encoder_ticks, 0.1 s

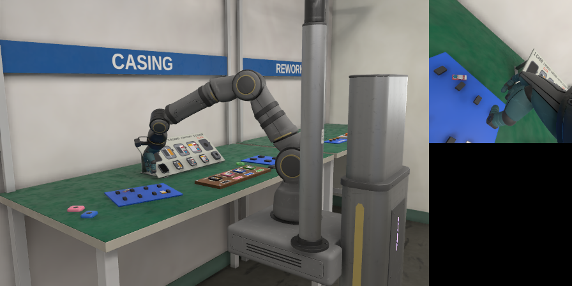R joints -13 25 9 91 -42 45 69, 564 121 62, -3 0 -100, 91 -40 -3, 21, tips 14 16 90, 14 62 92, 5 36 62. Torso joints 417. Base. Camera -432 948 364, 64 -76 -15, -77 -64 -2
1898,2337,2149,3087,1574,2555,2839,21,14,16,90,14,62,92,5,36,62,417,0,0,2048

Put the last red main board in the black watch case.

1765,2553,2105,2788,1559,2792,3061,21,14,16,90,13,62,92,5,36,62,417,0,0,2048
